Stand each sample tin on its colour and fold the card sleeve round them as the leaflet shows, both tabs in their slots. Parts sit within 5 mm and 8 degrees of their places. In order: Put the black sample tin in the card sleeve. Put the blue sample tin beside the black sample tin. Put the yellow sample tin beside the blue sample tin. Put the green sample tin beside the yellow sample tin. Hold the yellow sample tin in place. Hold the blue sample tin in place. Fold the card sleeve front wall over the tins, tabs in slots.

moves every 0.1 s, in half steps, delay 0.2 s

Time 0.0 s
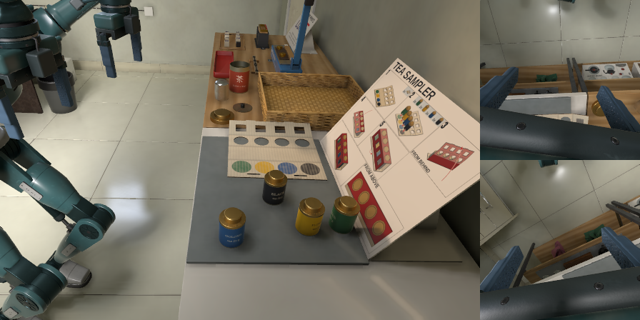C536 R418573376501600500526500596110e367530322 L433575446500600500527500596110e416533517

hold
B503500502
B511501506
B522501511
B533502516
B543503522
B551504526
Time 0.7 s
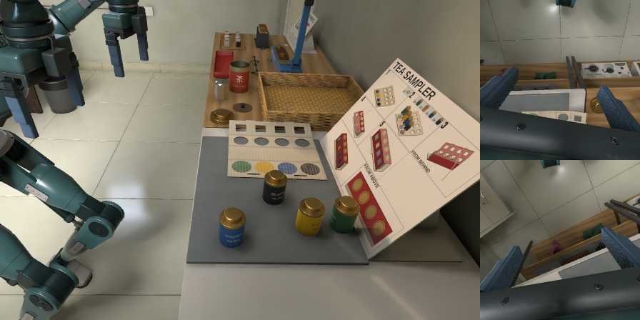C536 R428573377501600500523499597110e379530321 L441575447500600500524500597110e422533518

B556504529
B561505531
B564505533
B564506533
B564506533
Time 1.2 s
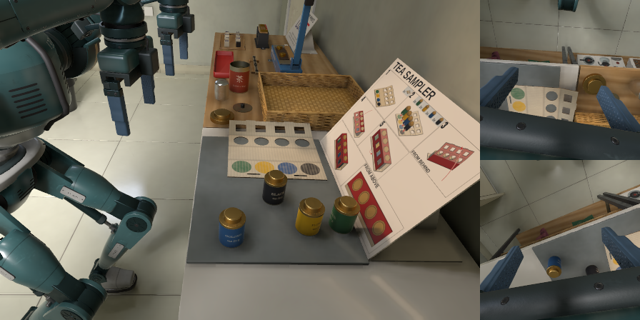C536 R466573384500600500512500599110e423530323 L470575455500600500512500599110e444533523

B560505531
B556504529
B550504526
B542503522
B532502517
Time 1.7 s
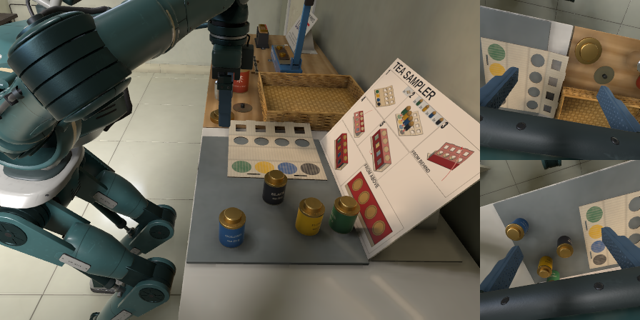C536 R503573395500600500500500600110e468530329 L500575466500600500501500600110e465533531

B522501512
B511501506
hold
hold
hold
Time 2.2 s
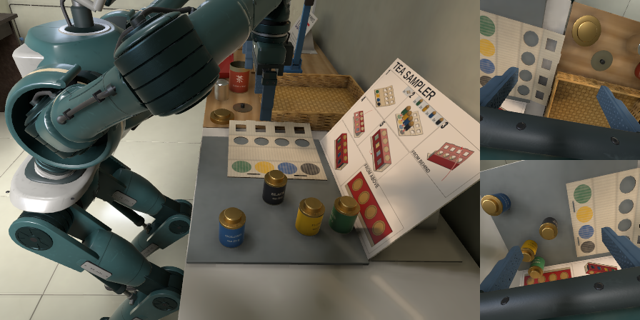C536 R515573400500600500496500600110e483530333 L508575470500600500497500600110e471533534

hold
hold
hold
R507516494500506500462 L503518503496500500460
R514534488500514500500 L508540508494500500460
R520552484500522500500 L514564512489502500460
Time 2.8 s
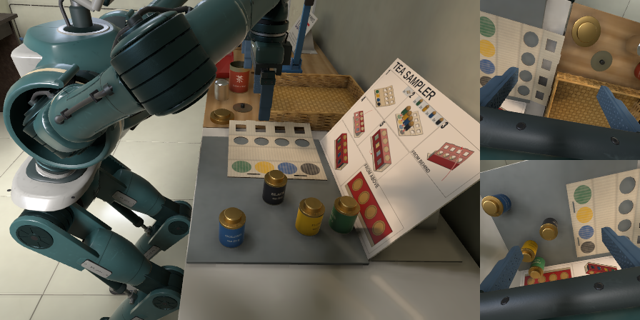C536 R515573399500600501497499600110e482531332 L508576470500600499497501600110e471534535

R524562480500528500500 L517580516485502500500
R528568479500530500500 L516590518483502499500e489550537
R527568477500530500500 L519592517481502499460
R527568477500530500500e506520492 L517590516483502499460
R526564478498528499500 L515582517485502500460
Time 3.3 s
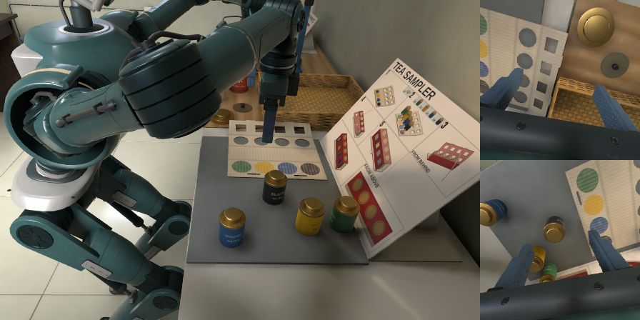C536 R521589394500600500521500598072e485538328 L512596474500599486498514599089e469547544

R520550482498522499500 L512562514487500499460
R514534488500516500500 L510542508492500499460
R507518494 L505522504496500498460
L501506503500500500460
L500498500500500500461
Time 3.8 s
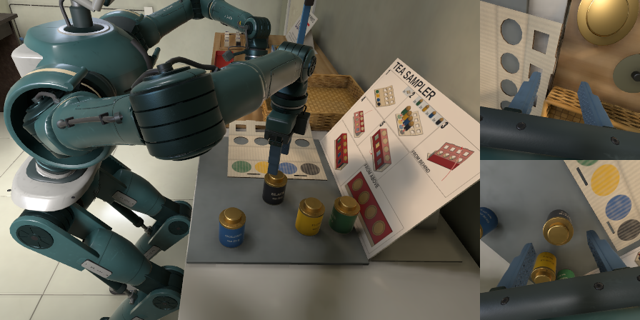C536 R527603390500600500541500591072e486542327 L516613477500597474499526597044e467556548

hold
hold
hold
R500518500
R499538497
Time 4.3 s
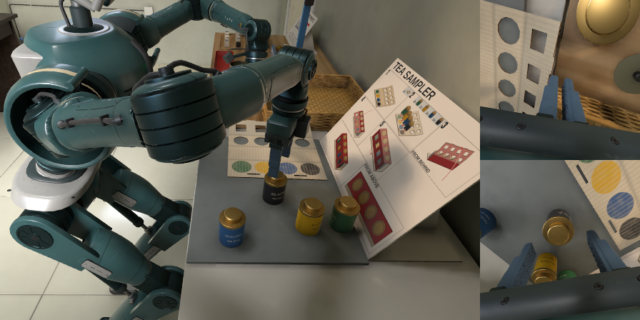C536 R527603390500600500541500591072e486542327 L516613477500597474499526597000e467556548

R499554497
R499560497
R499554497e507516499
R499540497
R498520499
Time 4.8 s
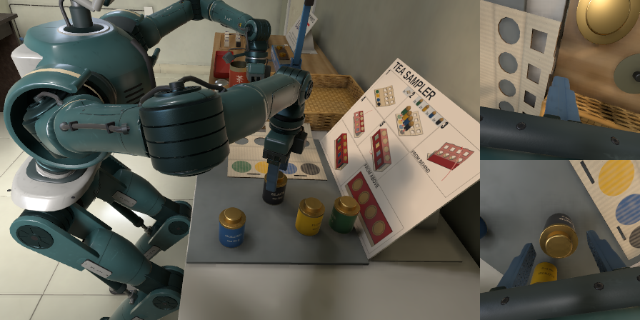C536 R527616389500600500541500591072e488547327 L516613477500597474499526597000e467556548

hold
hold
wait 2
R500500500500500500469
hold
hold
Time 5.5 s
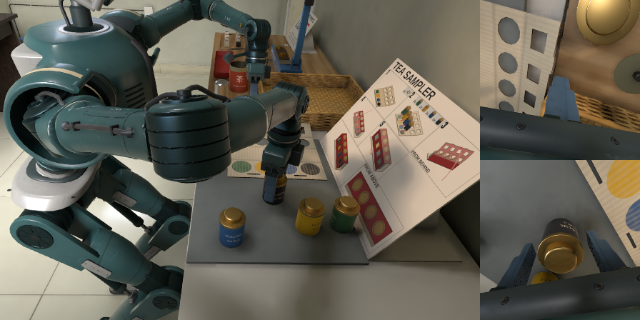C536 R526620389500600500541500591072e488548327 L516613477500597474499526597000e467556548

hold
R500500500
hold
R501488503
R503468503
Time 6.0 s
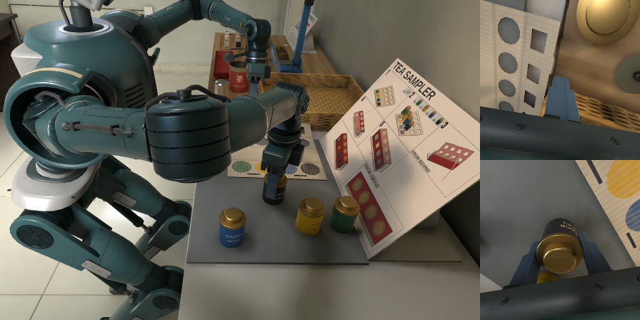C536 R526620389500600500541500591050e488548327 L516613477500597474499526597000e467556548

R520460519
R545472547
R563488567 L500502500
R571500575
R571504575501502498500e542512591
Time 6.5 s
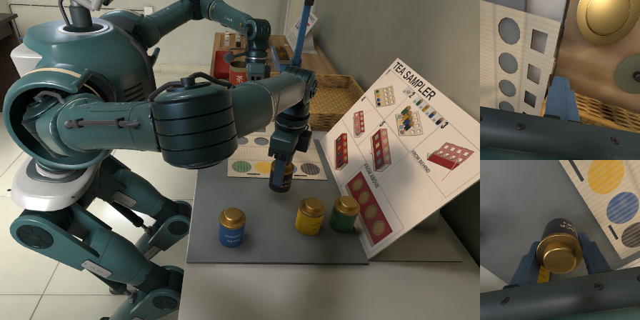C536 R533613396499600500541501591050e494546337 L516613477500597474499526597000e468556548

R571506573e536514595
R561506562e526514584
R544504546e517516563
R528502527
hold
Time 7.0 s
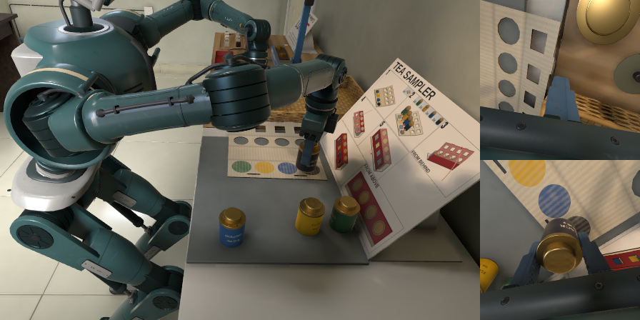C536 R551614415499600500542501591050e503550360 L516614477500597474499526597000e468556548

hold
hold
hold
R502510501
R502522501
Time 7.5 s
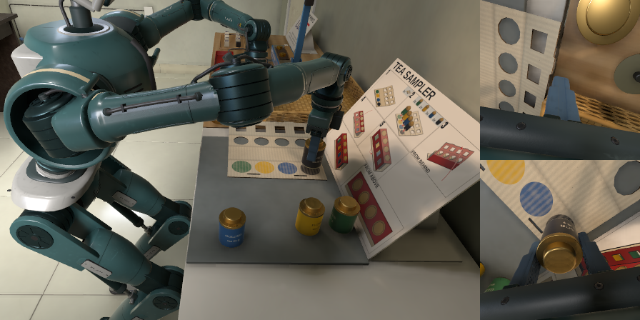C536 R553614417500600500542500591050e503551362 L516613477500597474499526597000e467556548

R503524499
R502520501
R500512500
hold
hold
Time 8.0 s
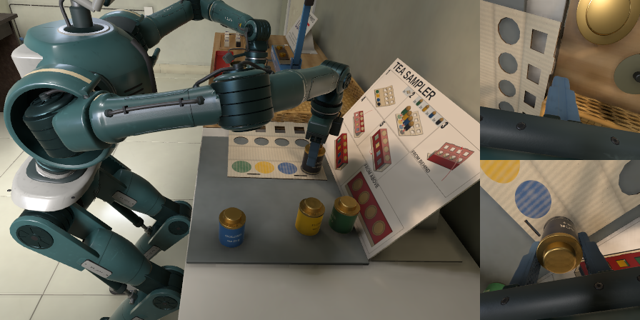C536 R554619417500600500542500591050e504554362 L516614477500597474499526597000e467556548

R500502500500500500522
hold
hold
hold
hold
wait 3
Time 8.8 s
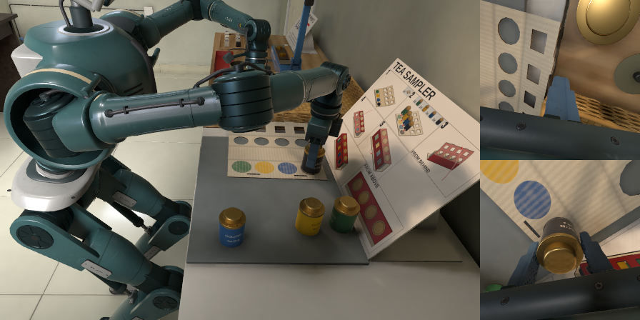C536 R554619417500600500542500591063e504554362 L516614477500597474499526597000e467557548

R500488500
R500466500
R498440495
R492418488
R472428469
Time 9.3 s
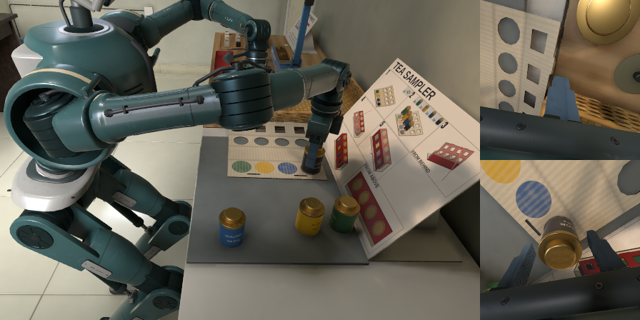C536 R554614417500600500542500591072e503550362 L516614477500597474499526597000e467556548

R448466442
R435494423e465476403
R431504417e456482402
R430506419
R428508418
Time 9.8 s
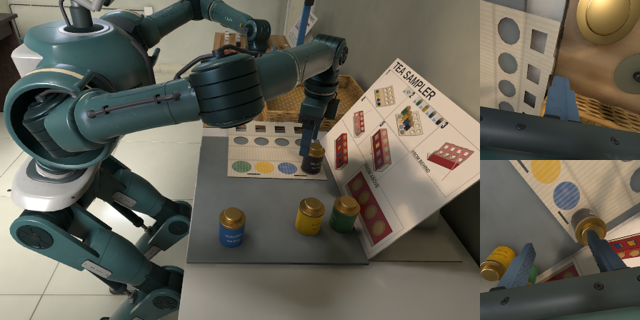C536 R542602403501600500542500591072e494542341 L516613477500597474499526597000e467556548

R430506419
R429506416
R429508416
R429508416e424520423
R432506420e421524430
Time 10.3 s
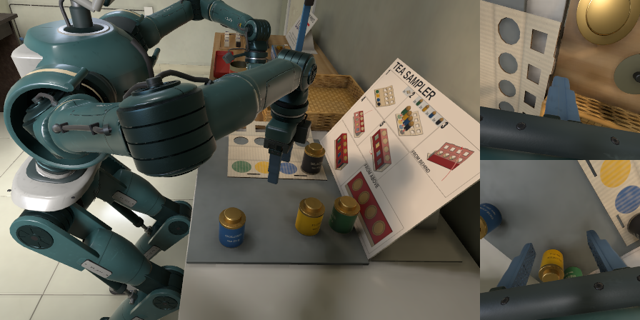C536 R523604380501600500542499591072e478545316 L516614477500597474499526597000e467557548

R433506422
R442506432
R456504449
R474504470
hold
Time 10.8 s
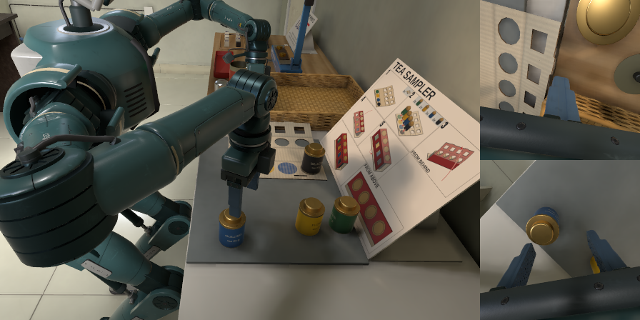C536 R505605360501600500542499591072e457555300 L516613477500597474499526597000e467556548

hold
R500500500
hold
hold
R500516500
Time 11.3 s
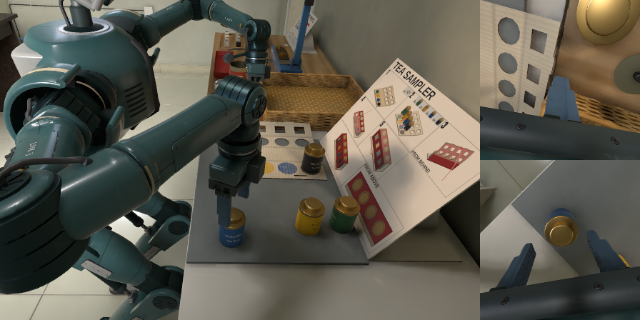C536 R503606357500600500542500591072e456556299 L516614477500597474499526597000e468556548

R499534502
R499548502
R501554503
R501546503
R499532502
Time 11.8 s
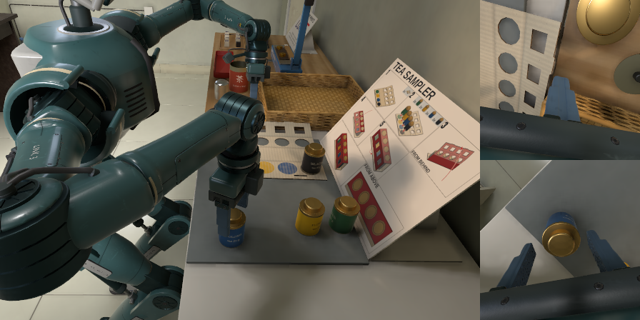C536 R503615358500600500542500591072e456558299 L516614477500597474499526597000e468556548

R499518502
hold
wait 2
R500498500500500500468
hold
R500500500
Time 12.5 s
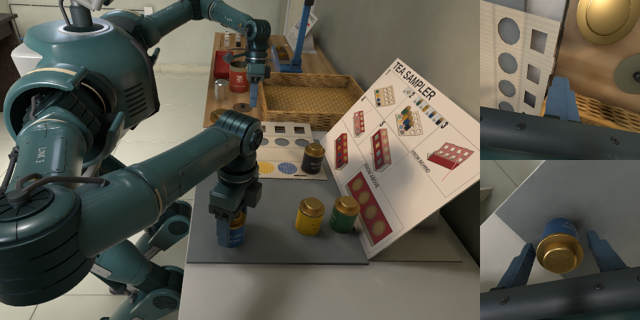C536 R503620358500600500542500591072e457560299 L516614477500597474499526597000e468556548

hold
hold
hold
R500490500
R501472503e497484501
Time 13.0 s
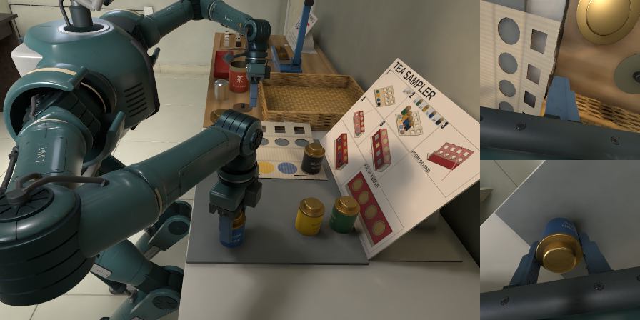C536 R503620358500600500542500591050e457560299 L516614477500597474499526597000e468556548

R511462520
R528468548
R542482570
R549496581
R551502586e580466568
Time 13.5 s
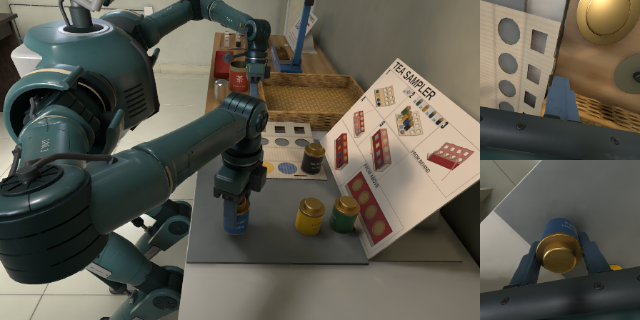C536 R507613365500600499542500591050e467552306 L516613477500597474499526597000e467556548

R551504586e574472572
R550504584e567482573
R550504584e563490578
R551504586e558494580
R551504586
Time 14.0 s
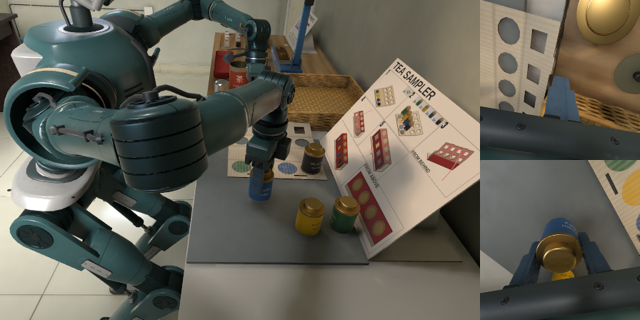C536 R521613389500600499542501591050e487545327 L516614477500597474499526597000e468556548

R552502582
R549502579
R541504567
R530502547
R517500527
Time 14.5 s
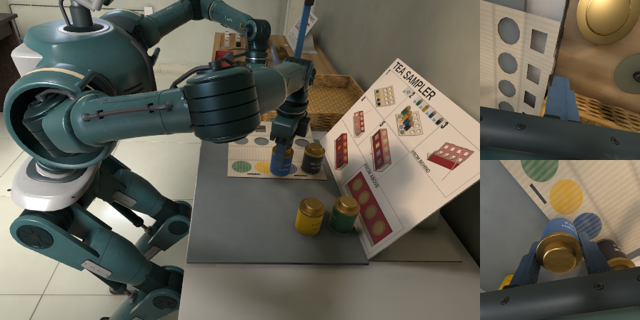C536 R534614412499600500542501591050e499547349 L516614477500597474499526597000e468556548

R506500511
hold
hold
hold
hold
R504508500
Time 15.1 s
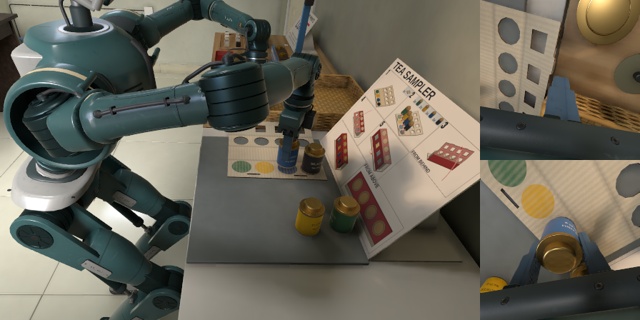C536 R537614417500600500542500591050e501548353 L516614477500597474499526597000e468556548

R509518499
R507522499
R503518499
hold
hold
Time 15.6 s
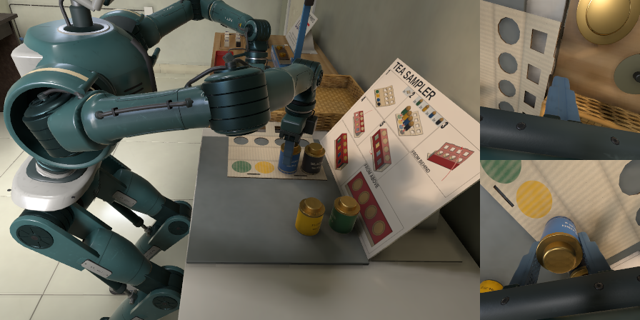C536 R539619417500600500542500591050e502550354 L516614477500597474499526597000e468556548

R500500500
hold
R500500500500500500522
hold
hold
hold
